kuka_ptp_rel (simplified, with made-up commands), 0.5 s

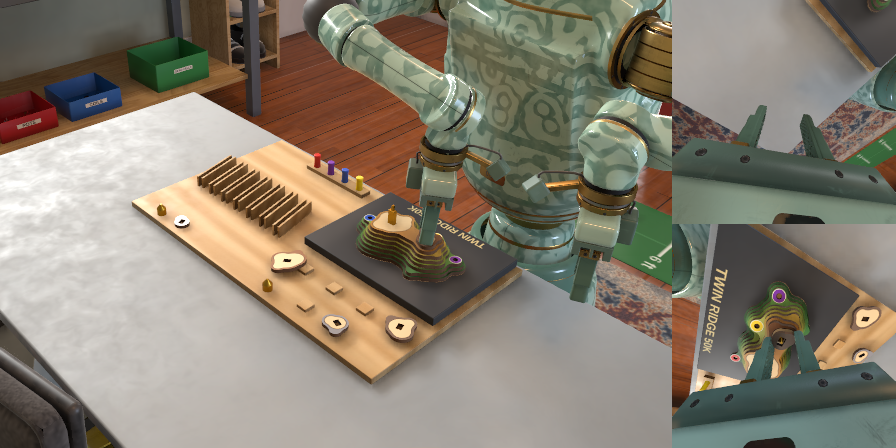R joints 106 -7 -100 88 -121 100 -71, 431 101 96, 6 -4 -100, 70 71 1, 30. L joints 117 81 -102 129 127 -108 23, 398 354 144, 0 0 -100, -86 -52 0, 48. Torso joints 219. Base. Camera 1154 757 755, -53 -64 -56, -78 62 3

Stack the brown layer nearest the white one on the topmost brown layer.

R: PTP_REL {A1 0.26, A2 -0.32, A3 -0.48, A4 0.55, A5 -0.82, A6 -0.11, A7 1.09}
R: GRIP(0.0)
